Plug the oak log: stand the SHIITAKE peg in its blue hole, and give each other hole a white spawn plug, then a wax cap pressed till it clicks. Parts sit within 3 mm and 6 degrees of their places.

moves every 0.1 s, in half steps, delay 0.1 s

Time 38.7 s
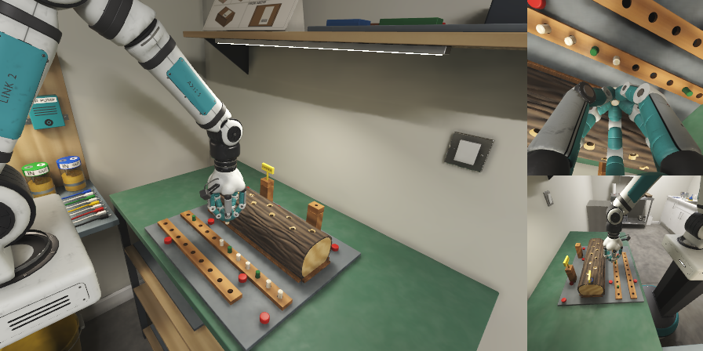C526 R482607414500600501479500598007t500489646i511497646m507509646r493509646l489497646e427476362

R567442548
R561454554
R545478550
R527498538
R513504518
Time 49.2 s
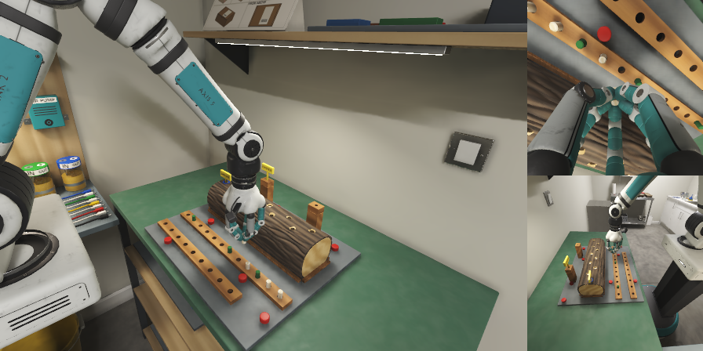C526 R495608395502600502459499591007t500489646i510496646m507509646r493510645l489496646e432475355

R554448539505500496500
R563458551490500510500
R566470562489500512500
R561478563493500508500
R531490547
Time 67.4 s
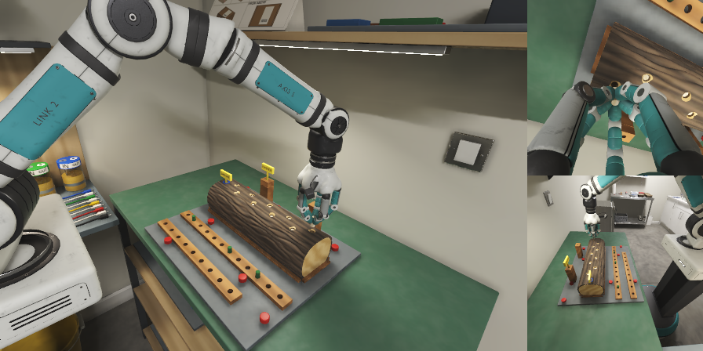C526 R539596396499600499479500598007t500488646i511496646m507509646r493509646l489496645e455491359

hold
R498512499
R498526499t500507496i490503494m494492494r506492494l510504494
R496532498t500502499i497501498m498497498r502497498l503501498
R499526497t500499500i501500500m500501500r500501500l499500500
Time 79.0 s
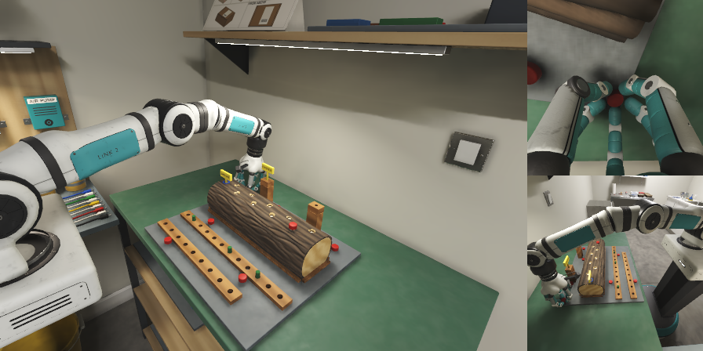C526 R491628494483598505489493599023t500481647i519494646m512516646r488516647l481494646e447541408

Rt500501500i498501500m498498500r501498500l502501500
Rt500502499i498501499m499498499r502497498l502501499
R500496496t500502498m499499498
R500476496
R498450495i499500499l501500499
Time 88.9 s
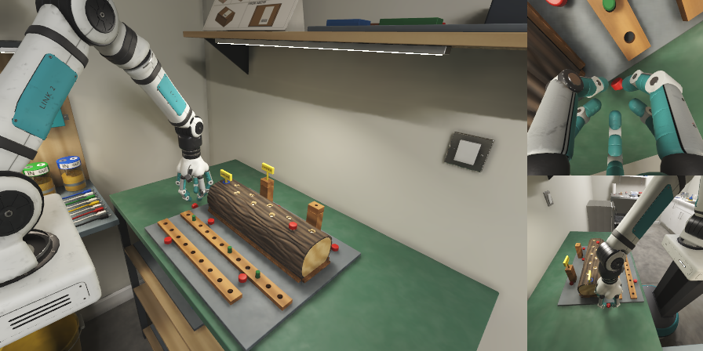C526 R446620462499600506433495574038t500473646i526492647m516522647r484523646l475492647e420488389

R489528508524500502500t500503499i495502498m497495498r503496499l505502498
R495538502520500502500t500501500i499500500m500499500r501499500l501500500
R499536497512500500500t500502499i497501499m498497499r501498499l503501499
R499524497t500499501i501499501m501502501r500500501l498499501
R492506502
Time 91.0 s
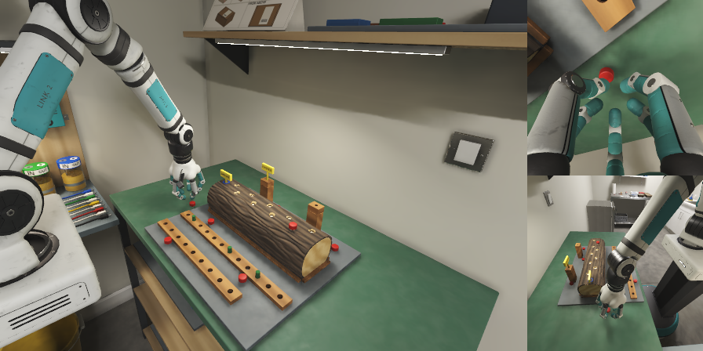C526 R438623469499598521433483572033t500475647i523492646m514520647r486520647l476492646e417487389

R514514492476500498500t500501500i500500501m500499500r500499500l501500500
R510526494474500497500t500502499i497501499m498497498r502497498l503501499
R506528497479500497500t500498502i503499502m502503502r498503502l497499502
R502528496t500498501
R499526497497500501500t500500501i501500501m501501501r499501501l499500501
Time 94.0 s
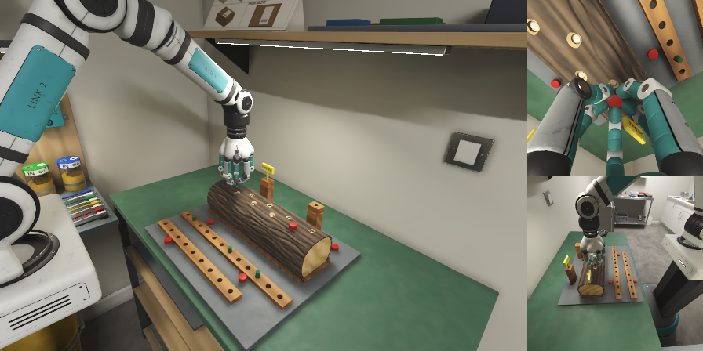C526 R485598444499600500433499574016t500484646i515495645m509513646r491513646l485495645e431483375

hold
hold
R498508499
R498518499t500505498i493502497m495493496r505493496l507502497
R499522497t500502499i498501499m498498499r502498499l502501499
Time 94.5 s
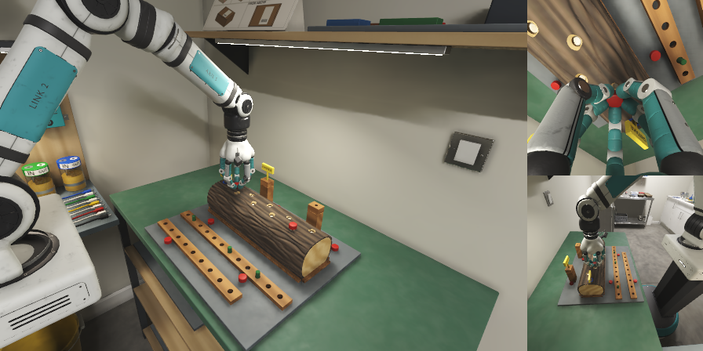C526 R485599444500600500433500574016t500484646i515495645m509513646r491513646l485495645e431483375

R500520496t500499500i501500500m500501500r500501500l499500500
R500512496
Rt500499500m501501500r500501500
R499498497i501500500r499501500l499500500
Rt500497500i503499500m502502500r498502500l497499500
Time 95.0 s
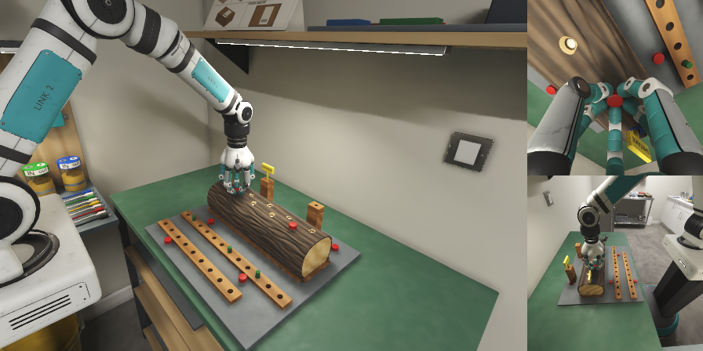C526 R485604444500600500433500574019t500482646i517494646m510514646r490514646l483494646e432485377

Rt500495500i506498500m503504500r496505500l494498500
R499494497t500495500m503504500
R502480496t500496500m503504500
R511468492t500499500i501500501m501502500r499501500l499500501
R535462487
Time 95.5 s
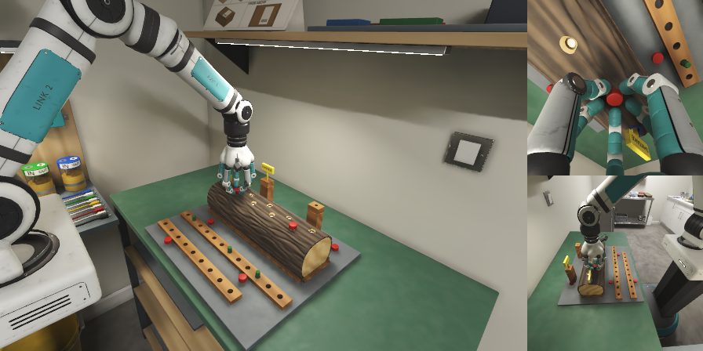C526 R485602444500600500433500574030t500477646i522493646m513518646r486519646l478493646e432484376

R558462486500498500500m500499500r501499500
R578464491504496502500t500502499i497501498m498497498r503497498l504501498
R591468497508494502500t500499500i499500500m500500501r500500501l501500500
R597476506511490504500t500500501r500500501
R596488516513488505500m500501501r499501501
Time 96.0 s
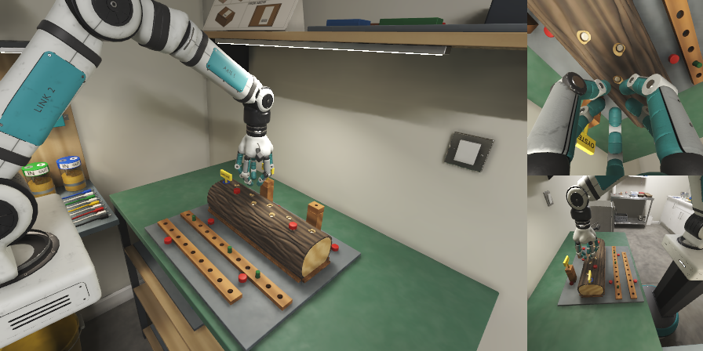C526 R502593442499600503431497572028t500477646i521493646m513518646r487518646l480493646e438486374

R588512526514488508500l499500500
R573536533514488508500
R550562537515488506500
R525578537516490504500
R505586532513490505500
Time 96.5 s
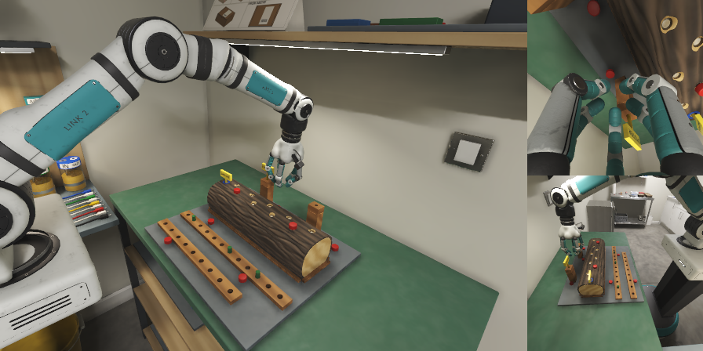C526 R523599451491598514424484562030t500477647i522493647m513519647r487518647l478493646e454503380

R492582527510492503500
R488568518508494502500
R490546510
R496522503
R498506499
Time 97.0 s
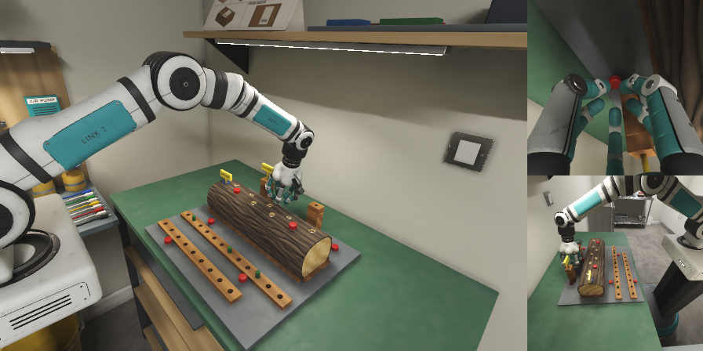C526 R522619458486597521420476556030t500477647i522493647m513519647r487518647l478493646e460514385

hold
hold
R496516503
R494536506
R493540508
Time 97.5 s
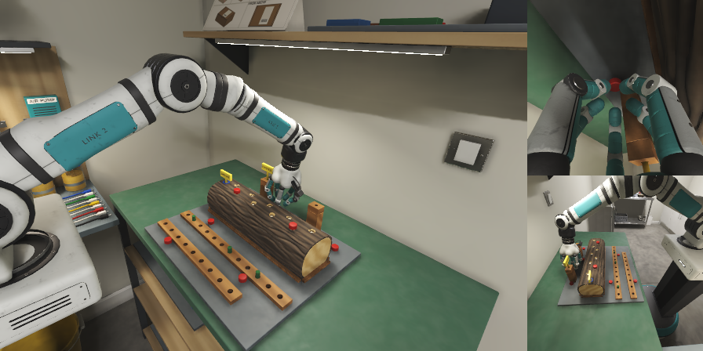C526 R522621458486597522420476556030t500477647i522493647m513519647r487518647l478493646e460516385

R494532506t500503500i498501500m499498500r501498500l501500500
R495518502t500506500i495502500m497496500r503496500l504501500
R496506498m497496500r503496500
Rt500505500i495502500m497496500r503496500l504501500
Ri496501500m497496500r503496500l505502500
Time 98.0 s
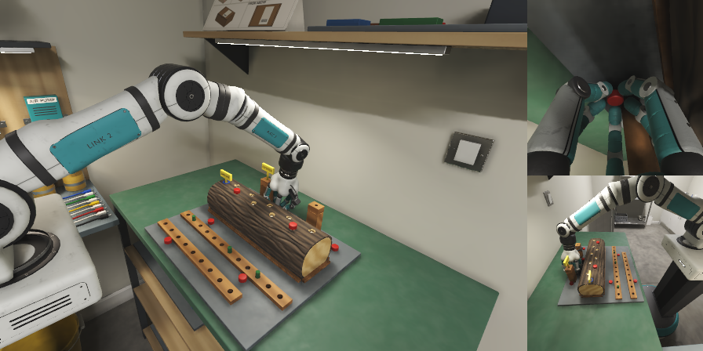C526 R521629460486597522420476556022t500482647i518494647m511516647r488516647l481494647e461520387

Rt500502499i498501499m499498499r502498499l502501499
Rt500503498i497501498m498498498r502497498l502501499
R499496497r502497497
R505478491l501500499
R511456481t500502499i498500499m499498499
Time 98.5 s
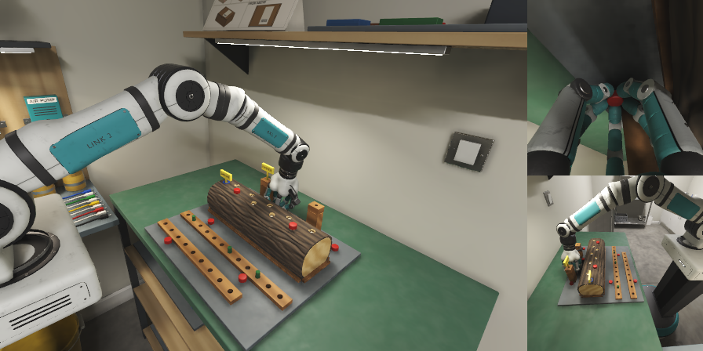C526 R521629460486597522420476556018t500483647i516495646m510514646r489514647l483495646e461520387

R516434459
R514422441503498499500
R489416441505490496500
R454416454507482492500
R427422476507474492500
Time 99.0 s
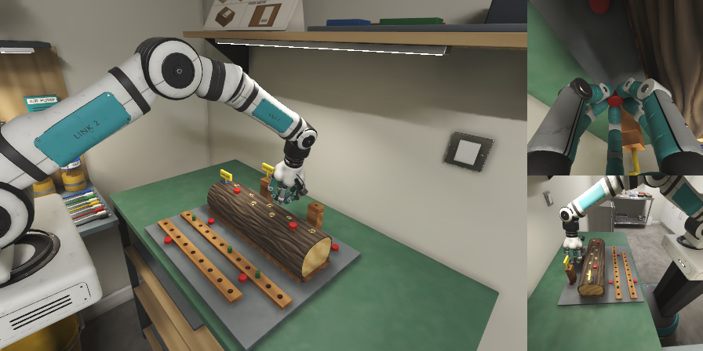C526 R522612449487596523418476553018t500483647i516495646m510514646r489514646l483494646e457506379

R413434493504468493500
R406446512499464497500
R402454524495464502500
R406466535492468507500
R414476540491474509500
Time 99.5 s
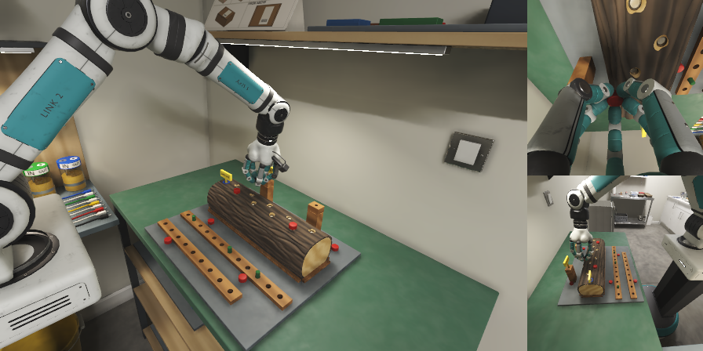C526 R499595449485597521406480527018t500483647i516495646m510514646r489514646l483494646e442488374

R439494532493484508500
R464508519497492505500
R486508508
hold
R499498497
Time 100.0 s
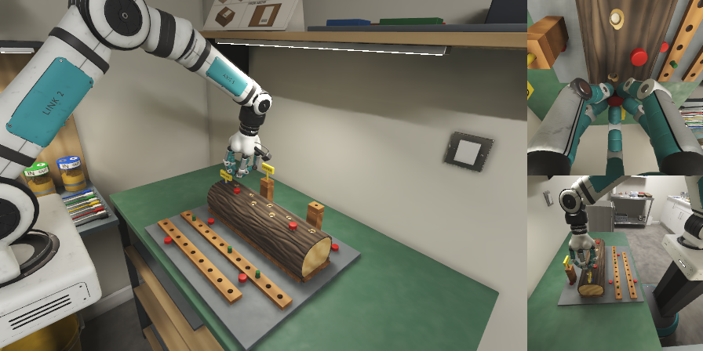C526 R485594456478597514404476515018t500483647i516495646m510514646r489514646l483494646e438489379

hold
R499500497i498501499r502498499l499500500
R501508498
R500518496
R500524496l502501500
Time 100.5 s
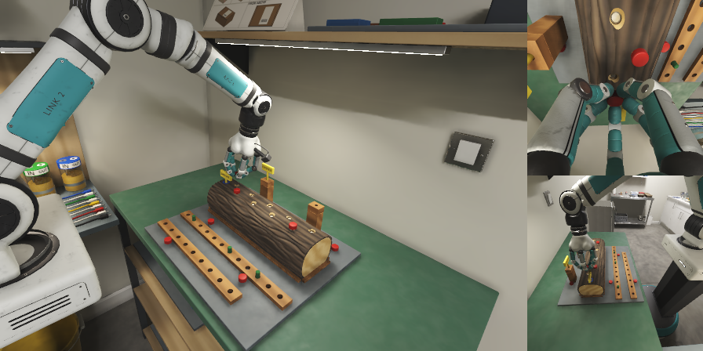C526 R485596457478597514404476515018t500483647i516495646m510514646r489514646l483494646e438489379

R500524496m499499499r502499499l501501499
R499524497t500501500i499500500r501500500l501500500
R499524497t500499500i501500500m500501500r499500500l499500500
R499514497r499500500l498499500
Rt500499500i501500500m501501500r499501500
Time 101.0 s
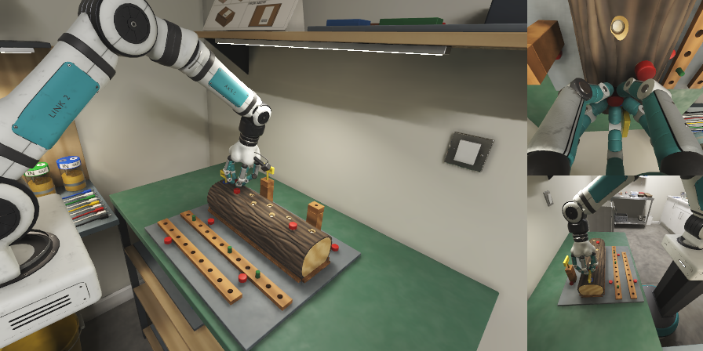C526 R485603456478597514404476515020t500483647i517495647m510515646r489515647l483494646e440491381

Rt500498500i502499500m501501500l498499500
Rt500496500i503499500m502502500r498503500l496499500
Rt500494500i504498500m503503500r498503500
R501484498t500494500i503499500m502502500l498499500
R501462498t500494501l501500500
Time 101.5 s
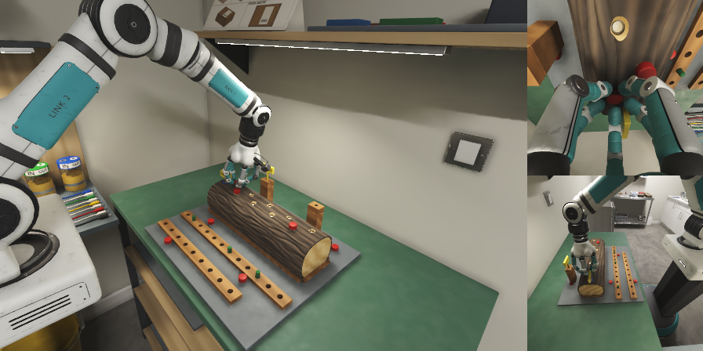C526 R485602456478597514404476515027t500479646i520494647m513517646r487517647l479493646e440491381

R499450493500502500500t500498500l501500500
R500452484t500501500i501500500m500501500l500500501
R504470463499502497500
R507492438500504496500
R511508414499508493500
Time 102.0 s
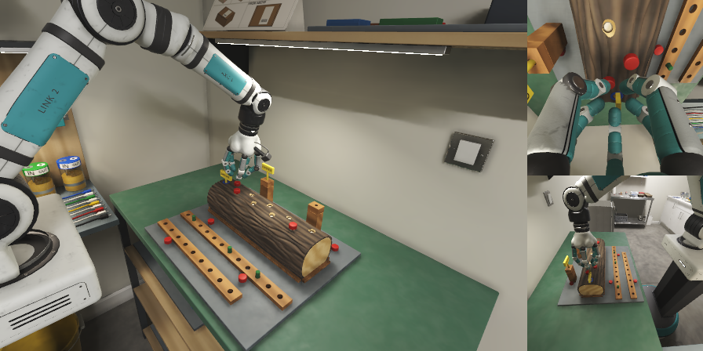C526 R485593451480597514404477517030t500477646i521493647m513518646r486518647l479493647e437487376

R512516399499512490500
R510522394500514488500
R510526391501514487500
R510528394499516486500
R510528394499516486500
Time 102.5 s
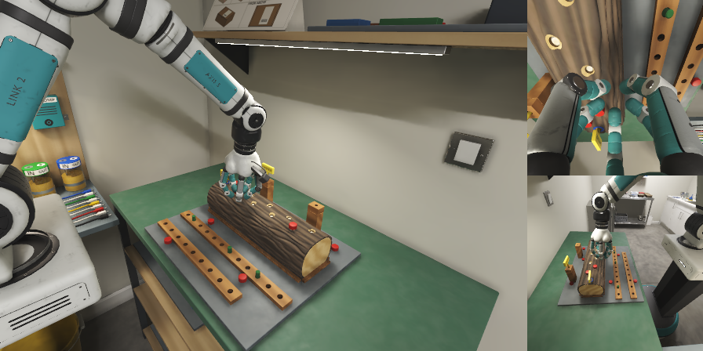C526 R489599424491598516405487528030t500477646i522493647m513519646r486518647l479493647e432478363

R510530394499516486500
R510532394499516486500
R510532396499516486500
R509534397499516486500
R510536398498514487500
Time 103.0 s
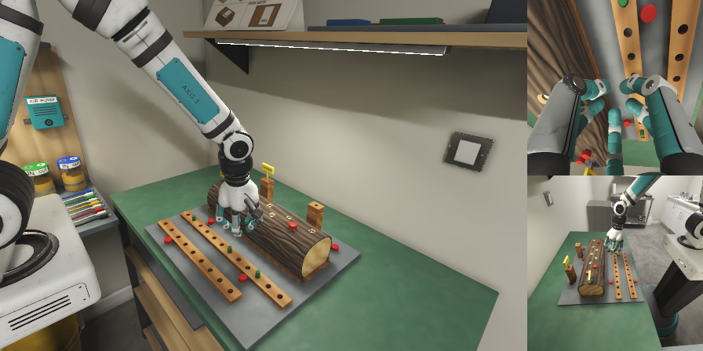C526 R492608396507598516409499542030t500477646i522493647m513519646r486518647l479493647e427473352

R509538400499512490500
R508538420498508492500
R505538446498506495500
R502528471
hold
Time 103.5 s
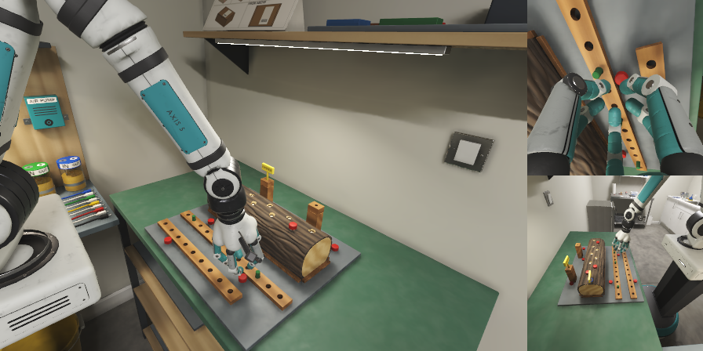C526 R494618376515598515414506550030t500477646i522493647m513519646r486518647l479493647e430473346

hold
hold
hold
R498506499504506497500
R498516499506510497500
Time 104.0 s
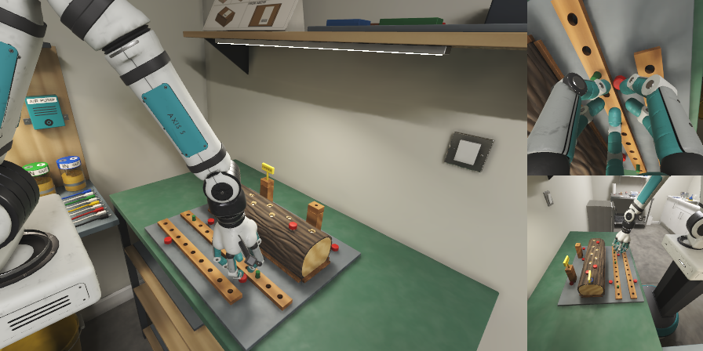C526 R494619376515598515414506551030t500477646i522493647m513519646r486518647l479493647e431473347

R499526497506514497500
R499534497506514497500
R499534497
R499528497t500501500i498500500m500499500r502499500l502501500
R498516499t500505500i495501500m498496500r503496500l505502500
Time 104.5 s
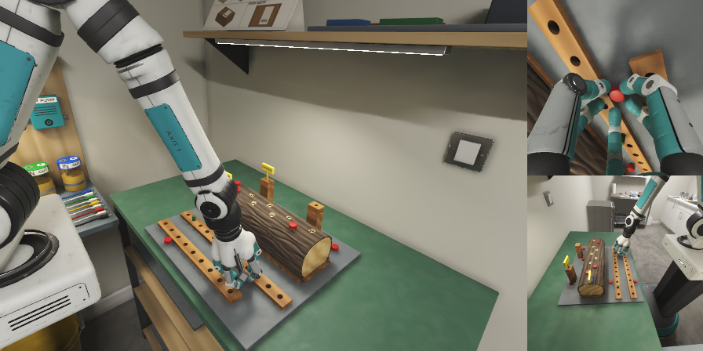C526 R494627375519597517419506559030t500477646i522493647m513519646r486518647l479493647e437476348

R498506499r503496500
Rt500505500i496502500m497496500r503496500l505502500
Rt500504500i496502500m497496500r503496500l504501500
Rt500502499i497501498m498498498r502497498l504501498
Rm499498498
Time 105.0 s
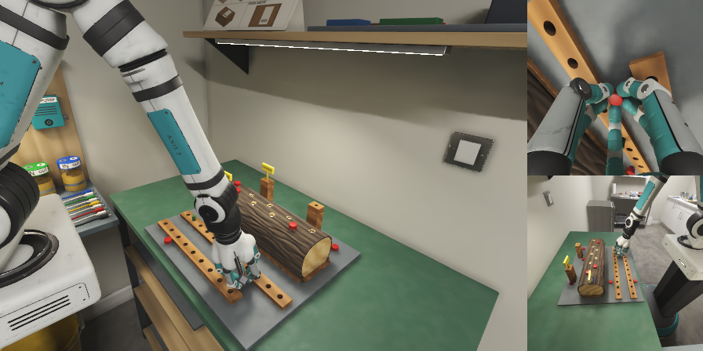C526 R494628376520596518419506559018t500483647i516494647m510514647r490514647l482495647e439477349

R498500499
R499482502
R503460506m499499500l501500500
R514440528
R524432552
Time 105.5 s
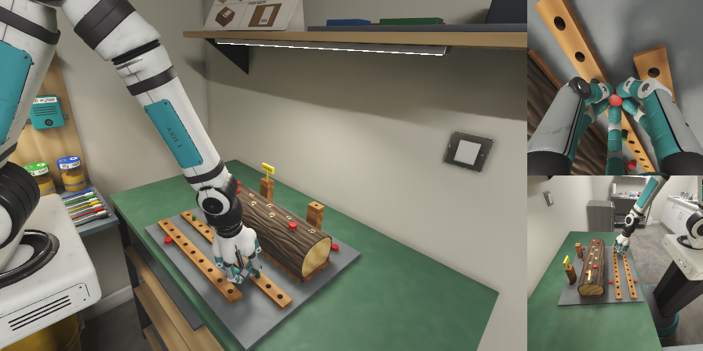C526 R495623377519597517419506559018t500483646i516494646m511514646r490514646l484495646e435475348

R530432569
R536432579
R539434583l501501499
R540436581r502499499
R538444580i499501500
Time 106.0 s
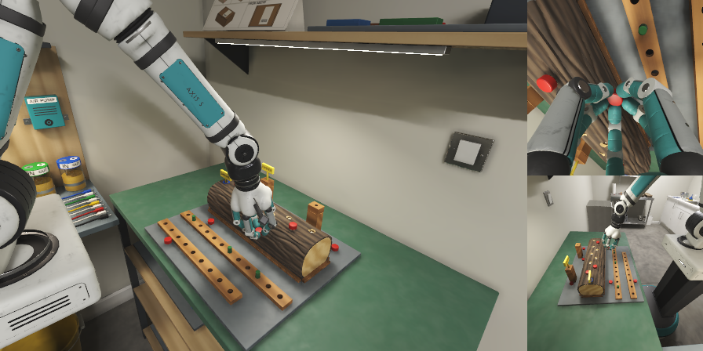C526 R505605397519597517419506559018t500483646i516494646m510514646r490514646l484495646e429473351

R534454576m499499499
R525476555l501500500
R517496532i498501499
R507504513
hold
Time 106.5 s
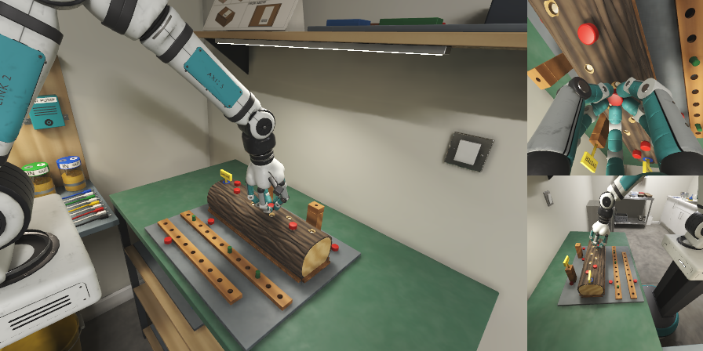C526 R512598413519597517419506559018t500483646i516494646m510514646r490514646l484495646e432476356

R499500497r501499499
hold
hold
hold
R499508497
R499518497r501499500
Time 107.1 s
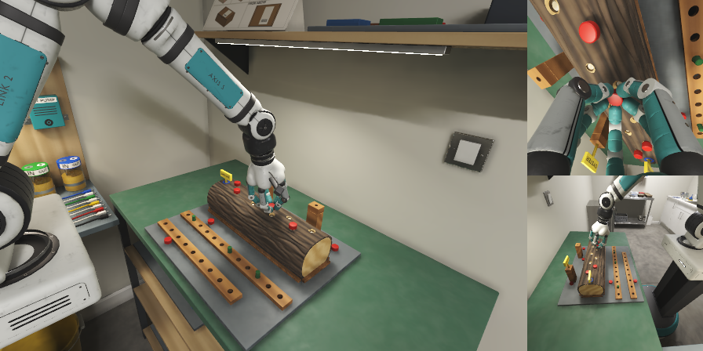C526 R512598413519597517419506559018t500483646i516494646m510514646r490514646l484495646e432476357

R498522499i499500500m500499500r500499500l501500500
R498518499t500499500i501500500m500501500r500501500l499500500
R499510497m501501500
Rt500498500i501500500m501501500r499501500l499500500
Ri502499500m501502500r499501500l499499500
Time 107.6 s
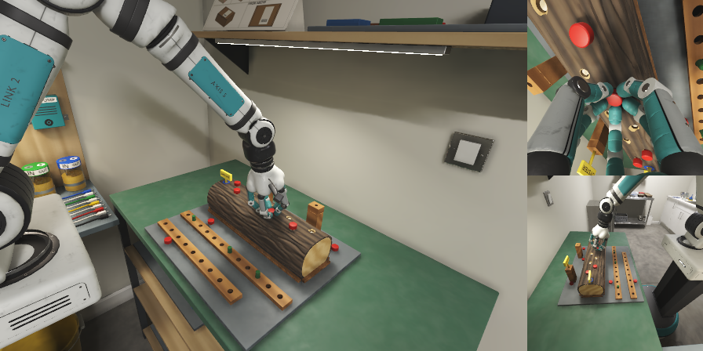C526 R512603413519597517419506559020t500482646i517494646m511514646r490515646l483495647e434477358

Rt500497500i504499500m502503500r498503500l497499500
Rt500495500i505498500m503504500r497504500l494498499
R499494497t500498500i502499500m501501500r499502500l496499499
R504476497t500496500i504499500m502503500r497503500l495498500
R515456497499500502500t500493501i507498501m504506501r496505501l494498501
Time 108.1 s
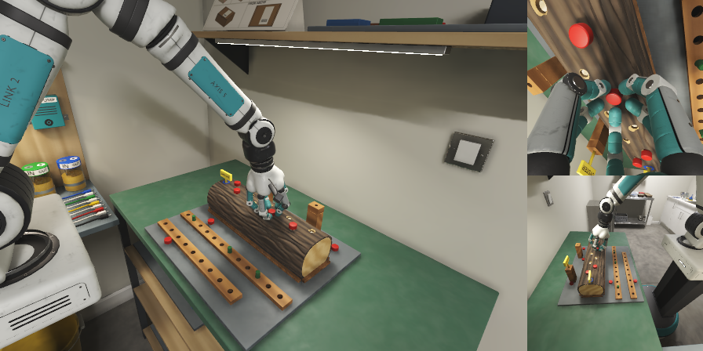C526 R512602413519597517419506559028t500478646i521493646m513518646r487518646l478493646e434477358

R543446496498500504500t500490501i510497501m506509501r494508501l492497501
R572446498495498504500t500490500i510497500m506509500r494509500l491497500
R593452497494496506500i507498500m504506500
R603462495493496508500
R608476495491496509500
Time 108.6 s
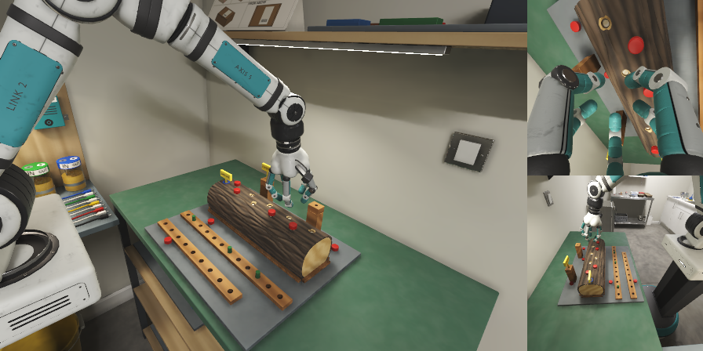C526 R529589412515598514418504557052t500466646i532490646m520527646r480527646l468489646e439480358

R608492495491496509500
R603512495492496507500
R595532497492494507500
R579558498492494507500
R564580499492496507500
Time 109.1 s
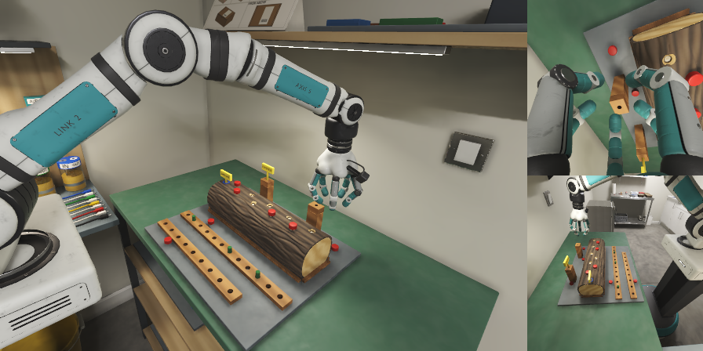C526 R556593411505600506415502553053t500465646i533489647m520528646r480528646l467489646e462500365

R544594499493496505500
R526598498495496504500
R512584500496498503500
R503562499
R498532499
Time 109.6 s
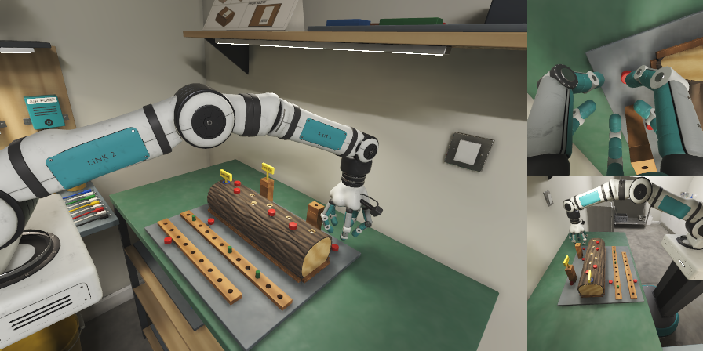C526 R565617411500600500413500550054t500465646i533489647m520528646r480528646l467489646e475526370

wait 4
R498498499
hold
R497498501
hold
hold
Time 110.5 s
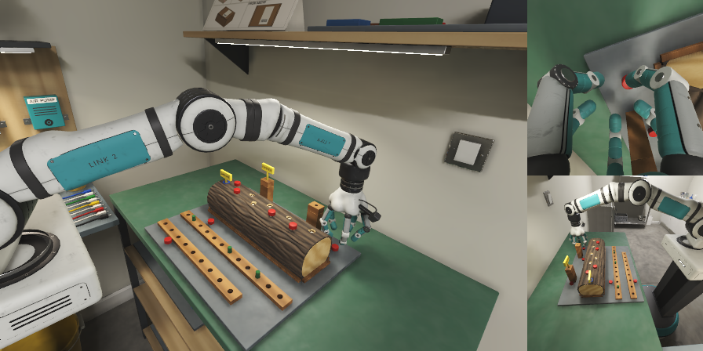C526 R565620411500600500413500550054t500465646i533489647m520528646r480528646l467489646e476528370

hold
R497518496
R497538496500498500500
R499542497
R500534500500500500500t500501500i499501500m499499500r500499500l501500500
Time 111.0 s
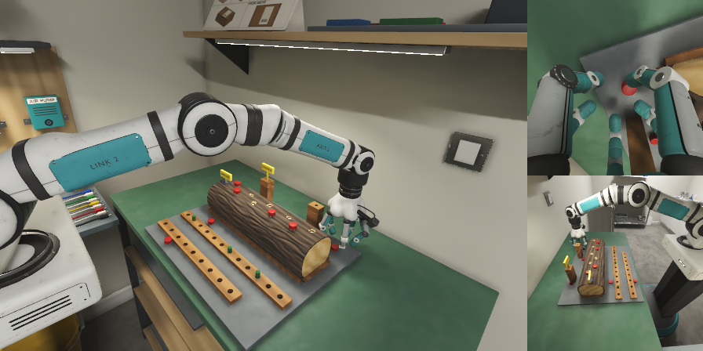C526 R565625411500600500413500549054t500465646i533489647m520528646r480528646l467489646e476530370

R498520499t500505500i495502500m497496500r502496500l504501500
Rt500508500i492503500m495493500r505493500l508503500
Rt500510500i490503500m494492500r506492500l510503500
R498498499t500504500i495501500m497496500r503496500l504502500
Rt500504500i501500500m501500500r503496500l505502500
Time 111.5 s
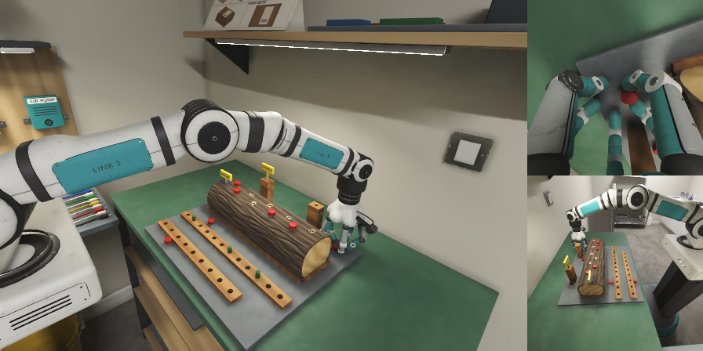C526 R565629411500600500413500550038t500474646i526491647m515523647r484522647l474492647e477534371

Rt500501499i496502498m499496498r501498499l502501499
Rt500505498i491504496m495491496r504494497l507502497
Rt500507496i485506493m492487493r507491494l511503494
R498484499t500508496i485506493m492486493r507490494l512504494
R496464498i489507494m495488494
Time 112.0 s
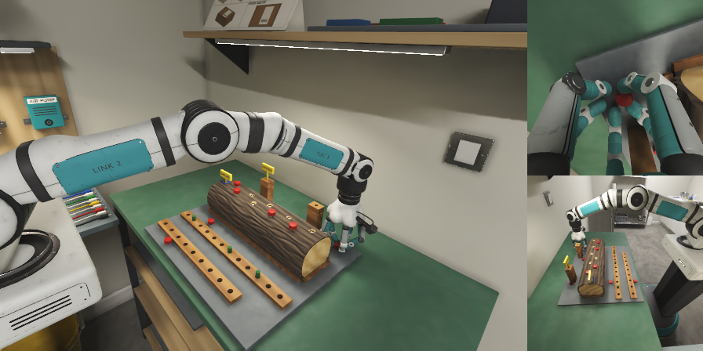C526 R565629411500600500413500550023t500480644i518490644m509520644r490514643l483494643e477534371

R495438497r502497498l503501498
R490420492
R478410486
R463410480
R447418471r501500500
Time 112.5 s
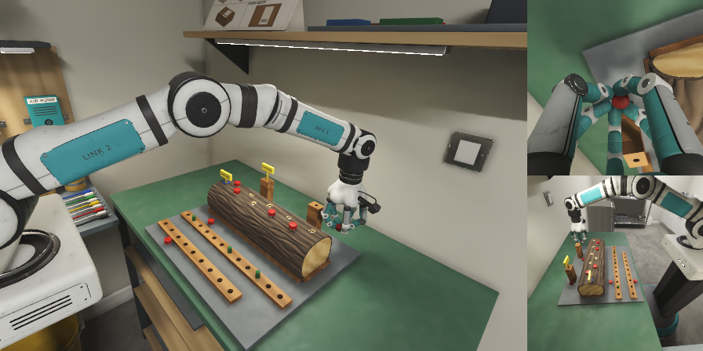C526 R562610410500600500413500550016t500484642i515488643m506518643r492510640l488496640e473521369

R435432464
R430450461
R432466462
R447490471
R468510483
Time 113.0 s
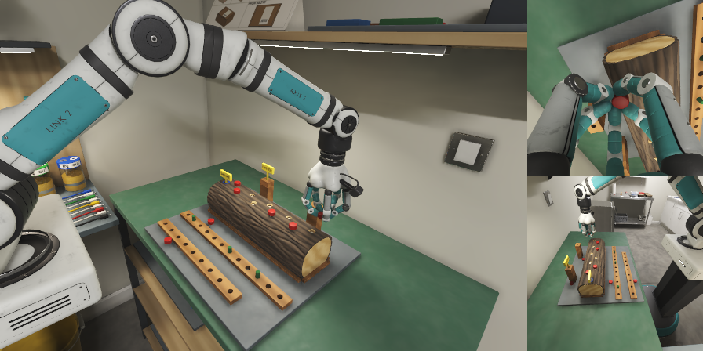C526 R545596400501600500413500550016t500484642i515488643m506518643r492511641l488496640e460496362

R486514492
R495506497
hold
hold
R499508497
R499518497t500499501i495508497m498492497l500500501
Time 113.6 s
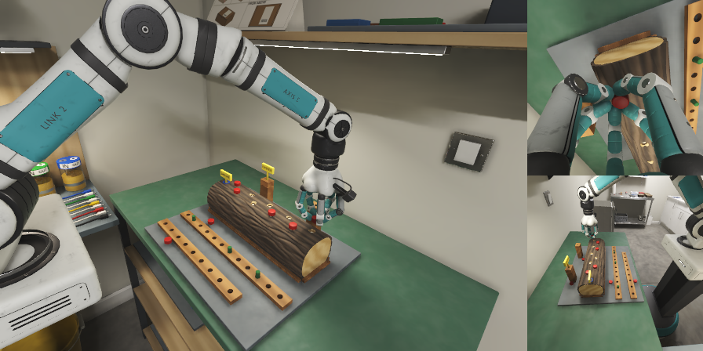C526 R542599399500600500413500550016t500484642i515488643m506518643r492511641l488496640e457494361

R499522497t500495502i500506499m502497499r498504502l495499503
R498518499t500487504i510503502m508505502r492511504l486496505
R498510499t500483504i517500503m512510503r489516505l480494505
R498502499t500486503i516498503m512510503r490514504l483494504
Ri513499502m511507502
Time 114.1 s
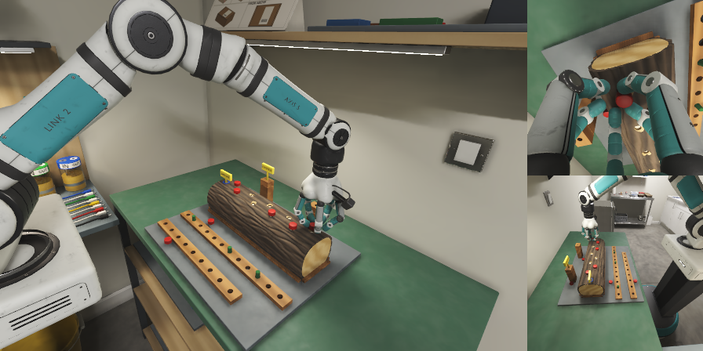C526 R542604399500600500413500550035t500473645i523490645m512523645r486519644l477493644e459495361

Ri505500501m506502501
Ri503501500
hold
Ri500501500
Ri499500500
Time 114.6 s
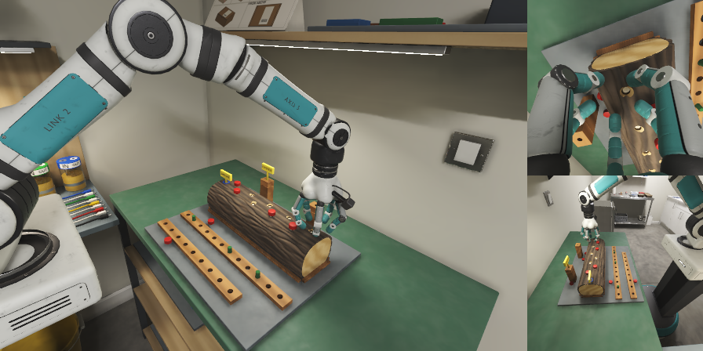C526 R542604399500600500413500550054t500465647i534489646m521529647r480528646l467489646e459495361

hold
hold
R499494497
R499488497
R500482500t500496500i504499500m502503500r497504500l496499500
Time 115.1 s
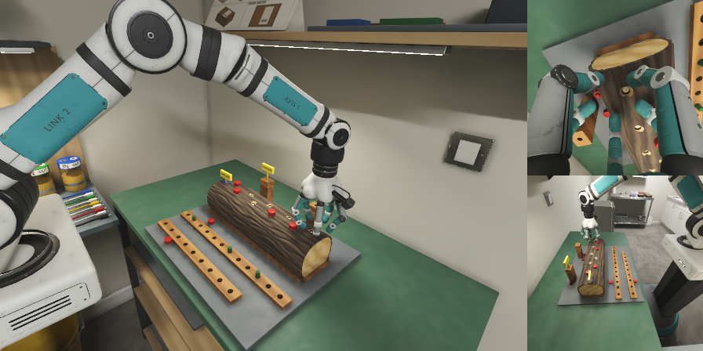C526 R542603399500600500413500550054t500465647i533489646m521529647r480528646l467489646e459495361

R499476502t500492500i507498500m504506500r495507500l493498500
R503476504501500498500t500490500i510497500m505508500r494509500l490497500
R507480508t500489500i511496500m506509500r493509500l489497500
R512484516502500496500t500489500i511496500m507510500r493509500l489496500
R519488524503500495500t500489500i511496500m507510500r493510500l489496500
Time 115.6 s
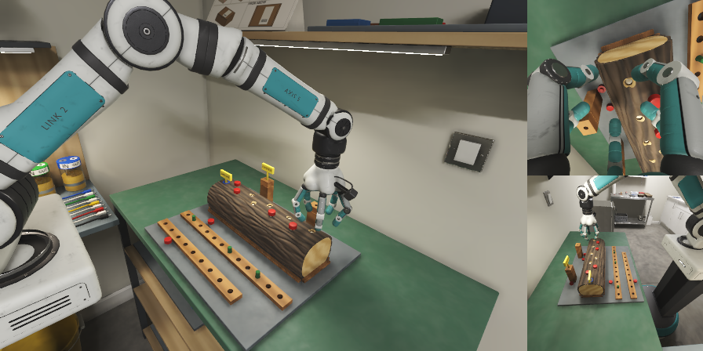C526 R544598401501600501413501550077t500453647i544486647m527537647r473537646l456486647e458494361

R523490529506500494500t500489500i511496500m507510500r493510500l489496500
R526494532507500492500t500489500i512496500m507510500r493510500l488496500
R526498535506500489500t500489500i512496500m507510500r493510500l488496500
R528504536507500488500t500489500i512496500m507510500r493510500l488496500
R528508536508500490500t500489500i511496500m507509500r493510500l489497500
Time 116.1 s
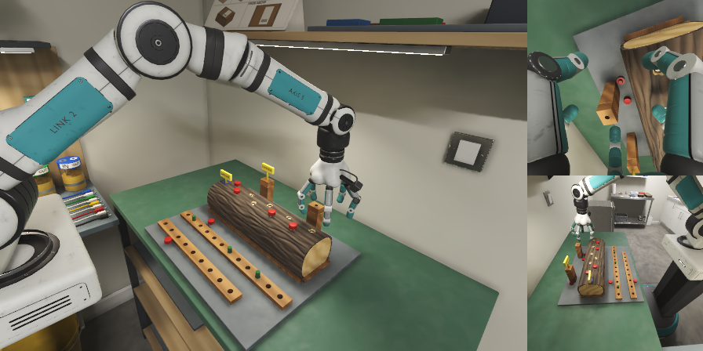C526 R551597410508600505413505550112t500436647i561480647m538552647r462552647l439480647e460498364

R527514533508500490500t500488500i511497500m507509500r493509500l489497500
R527520531505500491500t500488500i511497500m507509500r493509500l489497500
R523526529504500493500m505507500r495507500l492497500
R519532524503500495500i505498500
R513538518
